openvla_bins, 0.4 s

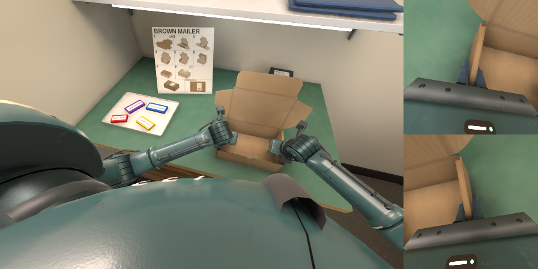R 299 62 637, 14 11 98, 97 20 -16, 9. L 82 12 667, 14 8 99, 97 21 -15, 10. Base. Head 24 53. Camera 569, 0 -60 -80

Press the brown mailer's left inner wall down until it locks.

128 128 128 128 128 128 0 128 133 135 128 129 128 47 128 128 128 128 128
